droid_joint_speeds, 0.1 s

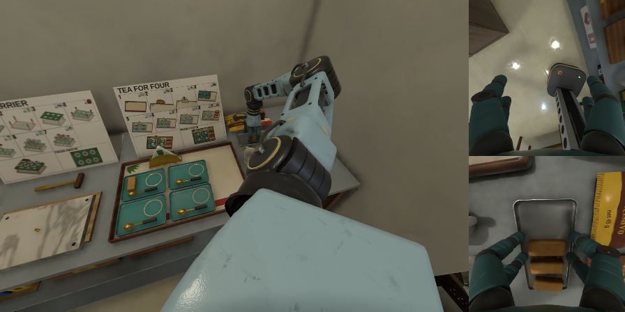R joints 39 99 -79 69 114 -57 20, 259 -689 827, 0 0 -100, 55 -83 0, 62, tips 18 -39 131, 19 39 131, -19 39 131, -19 -39 131. L joints 58 88 -44 130 -82 101 -35, 347 330 1032, 0 0 -100, 22 -98 0, 112, tips 19 66 131, 19 -66 131, -19 -66 131, -19 66 131. Torso joints 701. Base. Head -67 49. Camera 83 -73 1398, 26 -60 -75, -92 -40 0

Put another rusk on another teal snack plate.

[0.00, -0.03, 0.00, -0.02, -0.01, 0.01, 0.01, 0.51, 0.000, 0.028, -0.010, 0.000, -0.053, -0.010, 0.000, -0.053, -0.010, 0.000, 0.053, -0.010, 0.00, 0.00, 0.00, 0.00, 0.00, 0.00, 0.00, 0.00, 0.000, 0.000, 0.000, 0.000, 0.000, 0.000, 0.000, 0.000, 0.000, 0.000, 0.000, 0.000, 0.000, 0.000, 0.000, 0.00, 0.00, 0.00]
